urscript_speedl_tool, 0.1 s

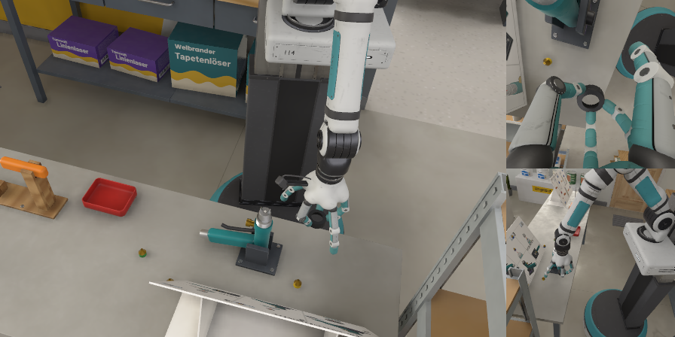R 202 854 642, 0 100 0, 81 0 58, 38, tips 0 -26 145, 89 -29 145, 16 23 146, -16 22 146, -89 -29 146. Base. Camera 1779, 4 73 68, 100 -6 0

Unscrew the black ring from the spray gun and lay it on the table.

speedl(in_tool([-0.015, 0.055, 0.215, 0.00, -0.02, 0.56]), a=5)
rq_move(217)
set_thumb([0.000, 0.000, 0.000])
set_index([0.000, 0.000, 0.000])
set_middle([0.000, 0.000, 0.000])
set_ring([0.000, 0.000, 0.000])
set_little([0.000, 0.000, 0.000])
set_base([0.000, 0.000, 0.00])
